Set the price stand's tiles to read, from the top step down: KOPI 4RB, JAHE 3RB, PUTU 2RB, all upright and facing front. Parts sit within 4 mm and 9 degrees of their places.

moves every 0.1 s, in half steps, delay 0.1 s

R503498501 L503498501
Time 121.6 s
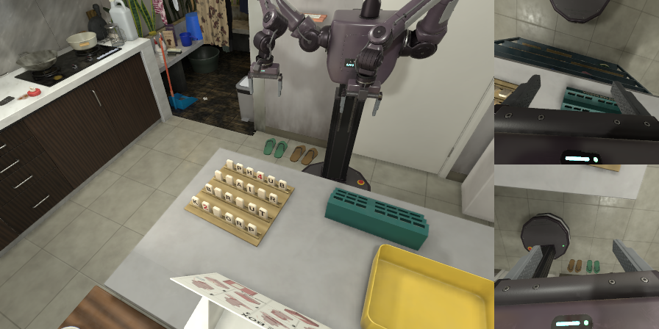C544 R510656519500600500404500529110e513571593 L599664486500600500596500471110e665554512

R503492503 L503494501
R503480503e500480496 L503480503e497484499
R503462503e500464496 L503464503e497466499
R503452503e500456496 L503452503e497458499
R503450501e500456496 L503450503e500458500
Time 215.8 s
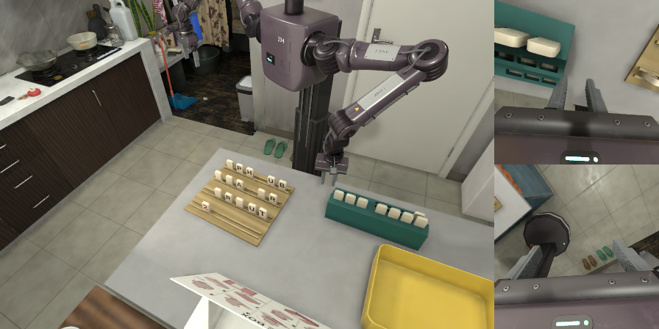C544 R425641578500600500445500584110e475556633 L562709435500600500408500538028e622596443

L369512541500586500500
L367512542500586500500
L368512539500584500500
L366512535501584502500
L366512534501586502500e354544479
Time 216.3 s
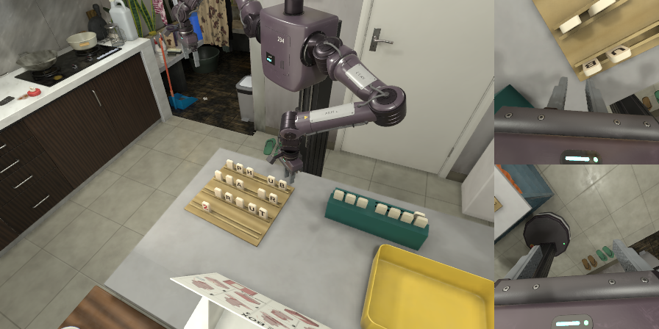C544 R425641578500600500445500584110e475556633 L529712445500600500458500591028e590617422

L368512530499582503500e352524494
L375510525498574501500e354498504
L388510521500562500500e372488513
L406508515500550500500e399494520
L431506512501534502500
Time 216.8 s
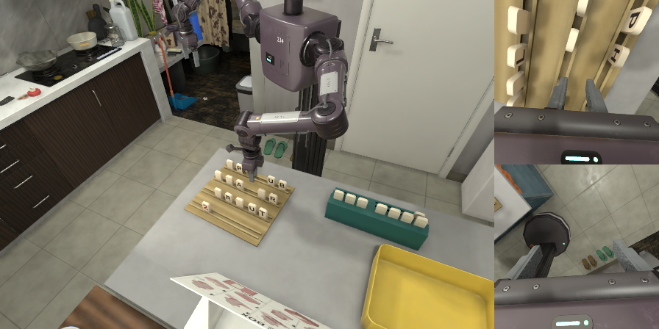C544 R425641578500600500445500584110e476556634 L493716453500600500532500595028e551622421

L455504508501518502500
L477504502499508503500
L489502501
hold
hold
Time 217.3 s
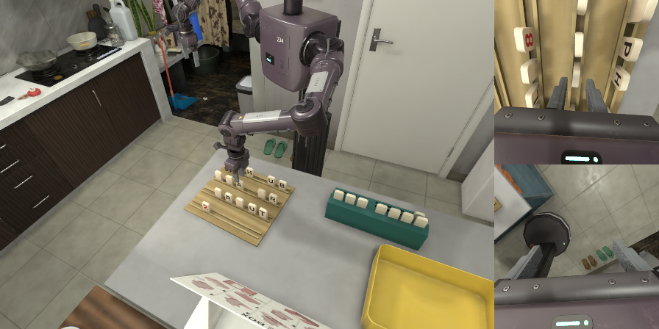C544 R425641578500600500445500584110e476556634 L478718455500600500553500585028e540622424

hold
hold
hold
L505500497
hold
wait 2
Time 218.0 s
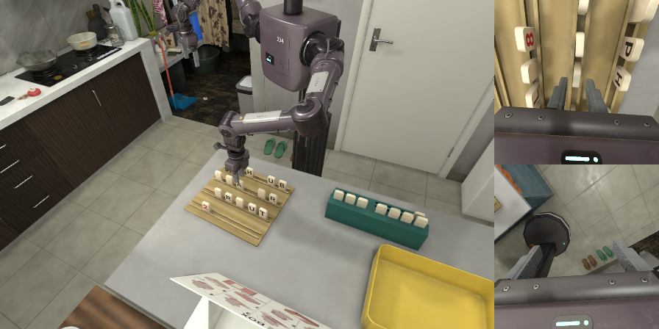C544 R425641578500600500445500584110e476556634 L478718455500600500553500585028e540623424

L502510499
L502522499500502500500
L503530501
L503530501500500500472
L503524501500500500500
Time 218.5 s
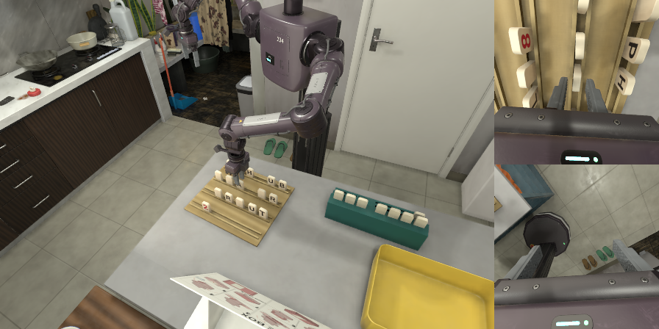C544 R425641578500600500445500584110e476556634 L478722455500600500554500584028e539624425

L503516501
L502506499
hold
hold
hold
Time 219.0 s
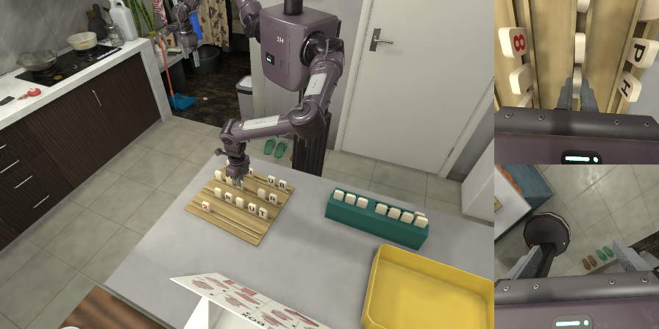C544 R425641578500600500445500584110e476556634 L478726455500600500554500584011e539626425

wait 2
L502484499
L504464500
L506452499
L512450497
L533452489500498500500e527466483
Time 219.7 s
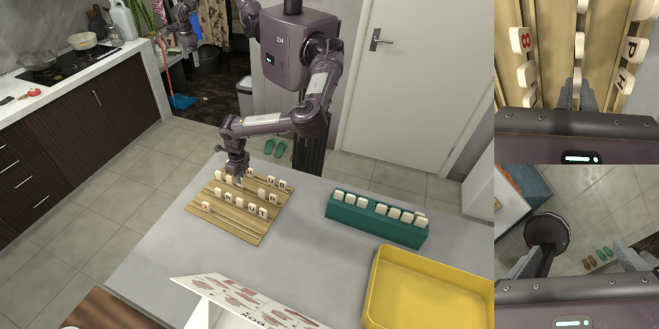C544 R425641578500600500445500584110e476556634 L478721455500600500554500584011e540623424

L562454478500492500500e553456476
L595458467500480500500e589460472
L620460460502466499500
L632464457502446499500
L631464455500430500500
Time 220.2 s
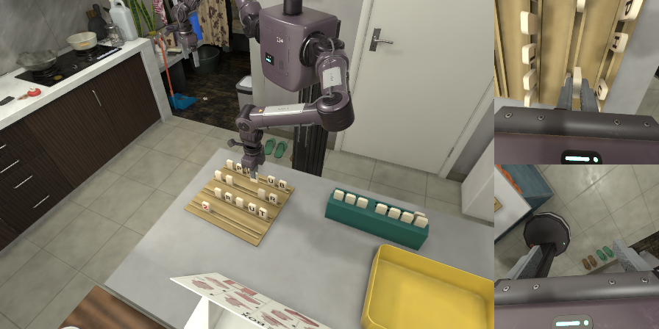C544 R425642578500600500445500584110e476556634 L494709449499600500544501590011e561614418

L633466454500418500500
L631468455502412499500
L631468455501410497500
L631468455499408498500
L632468457500408500500
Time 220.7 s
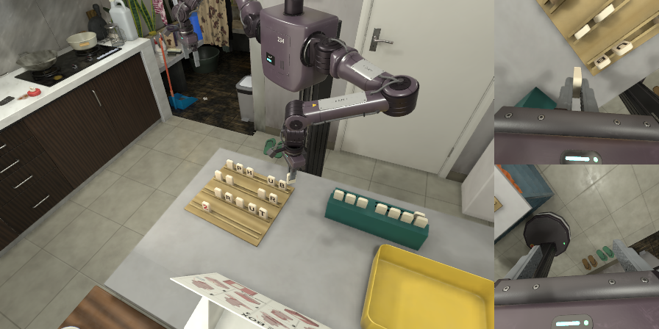C544 R426641578500600500445500584110e475556634 L530699437499600500473499596011e604608427

L632470457502408499500e602452601
L632472457502408499500e577426599
L633472454499410498500e552422593
L630476453499410498500e537436584
L630482453499410498500e531462576
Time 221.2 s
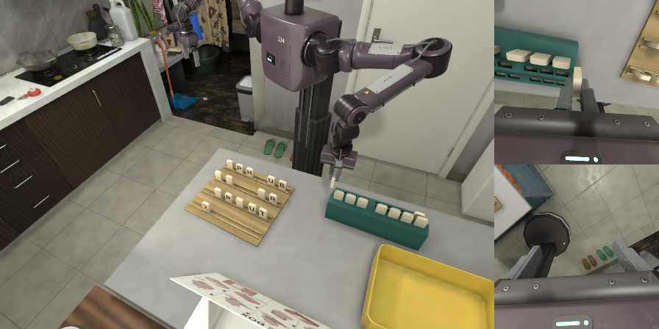C544 R426641578500600500445500584110e475556633 L570690423499600501405499532011e630594455

L631492455500410500500e524488562
L630502457500410500500
L628518458499412498500
L622534459499414498500
L608550463500426500500e505532491
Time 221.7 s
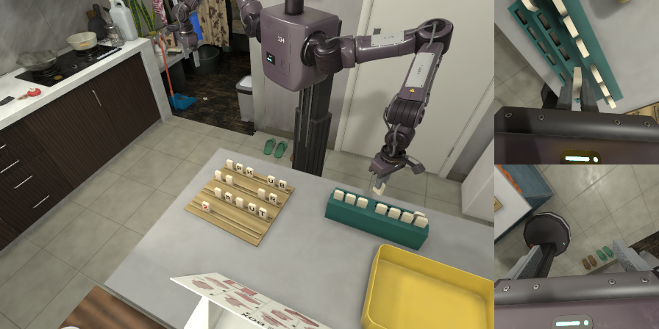C544 R426641578500600500445500584110e475556633 L606690410499600500415500448011e636589470

L592562471500440500500
L569566477499458498500
L546562485499476498500
L523550494499490498500
L510534498
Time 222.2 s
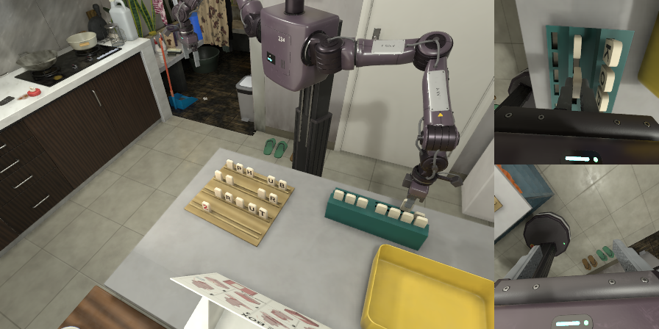C544 R426641578500600500445500584110e475556633 L629706402499600501451500413011e636597464

L503516501
L502502504500500500500
hold
L499498503
hold
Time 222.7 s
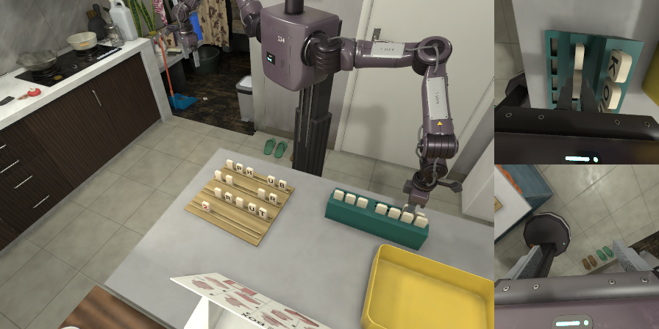C544 R426641578500600500445500584110e475556633 L630711402500600500452500412011e635599462

hold
L499498503
L498498505
L498498505
hold
hold
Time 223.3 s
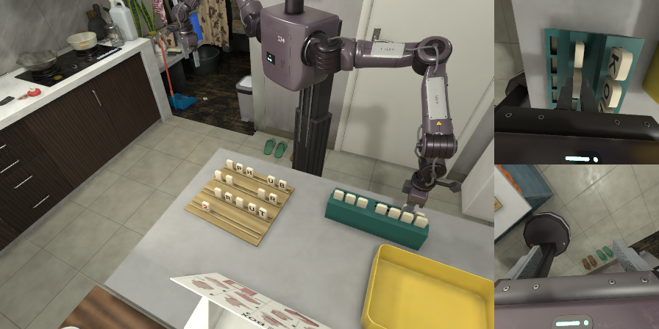C544 R426641578500600500445500584110e475556633 L630711402500600500452500412011e635599462

hold
L501502502
L501506502
L501508502
L501508502
L499510503
L500510504
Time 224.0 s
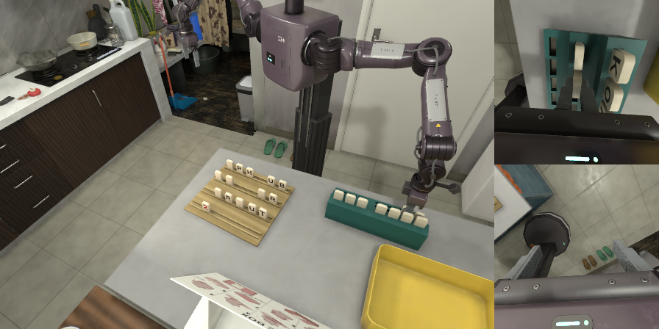C544 R426641578500600500445500584110e475556633 L630713402500600500452500412011e635600461

L502510504
L501510502
L501506502
hold
hold
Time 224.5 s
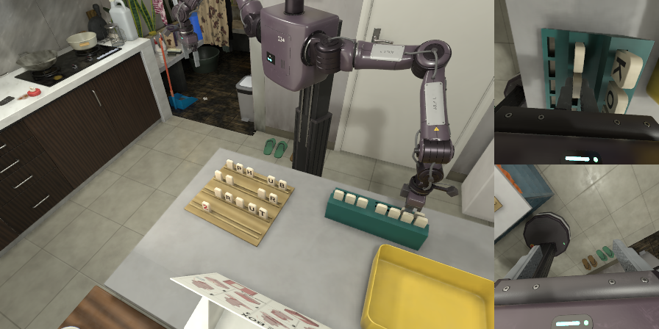C544 R426641578500600500445500584110e475556633 L630716402500600501452500412011e634601460

hold
hold
L502500504
Le503504505
L502498504
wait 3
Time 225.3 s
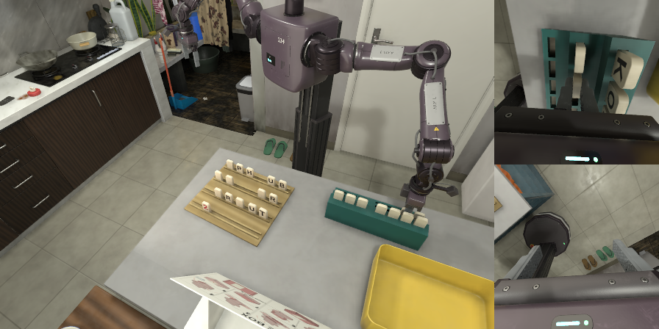C544 R426641578500600500445500584110e475556633 L630716402500600500452500412011e635601461

L501498502500500500517
hold
hold
hold
hold
hold
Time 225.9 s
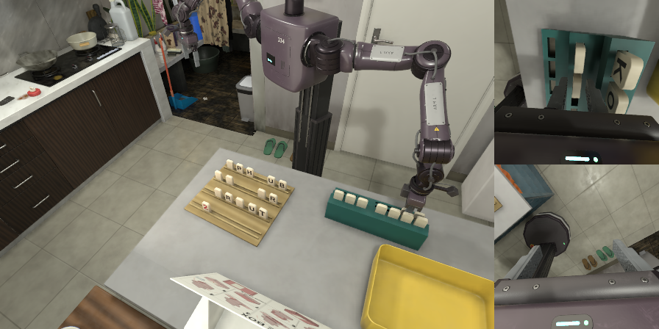C544 R426641578500600500445500584110e475556633 L630716402500600501452500412028e634601461

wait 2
L502480504
L502460504
L499446503
L494442505
L474442510500502500500e508484523
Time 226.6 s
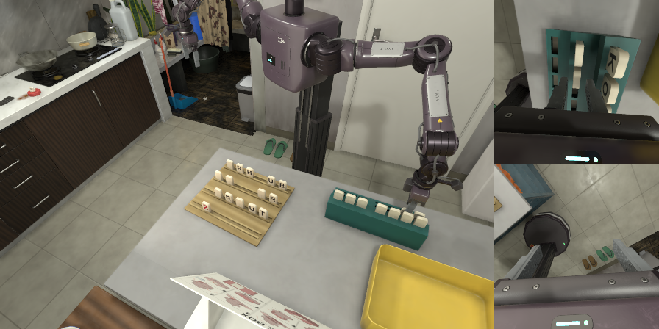C544 R426641578500600500445500584110e475556633 L630708402500600500452500412028e635598463

L448446515500506500500
L414458524498520501500
L388470534500536500500
L373480541500554500500e496496491
L368490543500570500500e492500477
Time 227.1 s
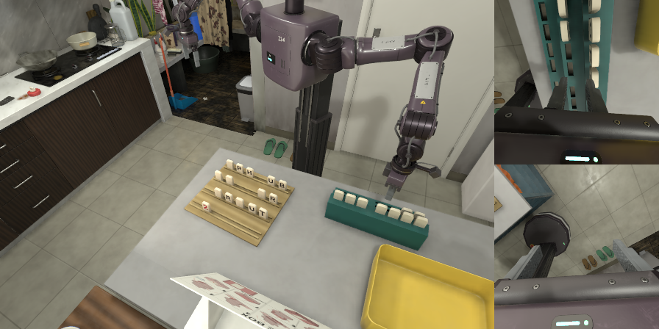C544 R426641578500600500445500584110e475556633 L612697407500600500439500420028e636593468

L370498547501580502500e484504461
L371504551501588502500e475506446
L374508552500590500500e470512435
L376512555500590500500e458522423
L376516560501590502500e442530412
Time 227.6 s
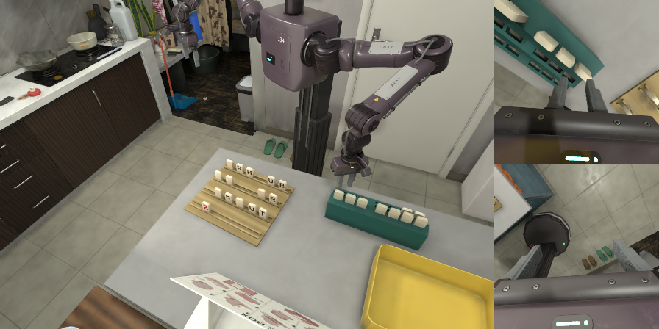C544 R425641578500600500445500584110e475556633 L572697421500600500400500494028e631595456

L376520562501592502500e431538408
L379524563500592500500
L383528565500590500500
L381528571501590502500
L382530574501590502500
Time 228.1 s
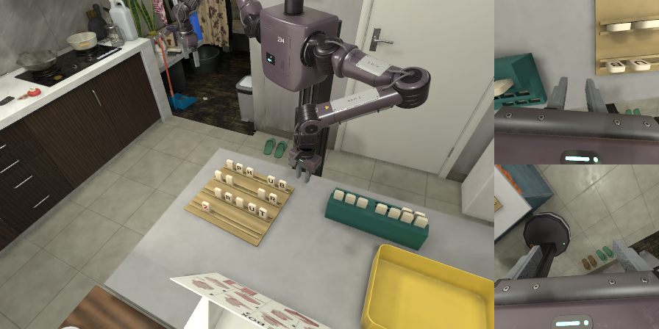C544 R425641578500600500445500584110e475556633 L538704438500600500432500573028e609606431

L385528575498590501500e353562449
L387528579498590501500e342552467
L388526583501588502500e336526483
L395526582501584502500e334498499
L409522571500574500500e352488513
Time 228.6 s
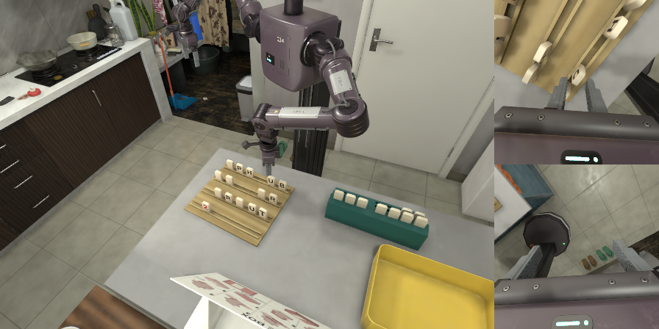C544 R425641578500600500445500584110e475556634 L507712459500600500511500599028e568620419

L427520560500562500500
L448518549501542502500
L465516534501524502500
L482512517501512502500
L493506508
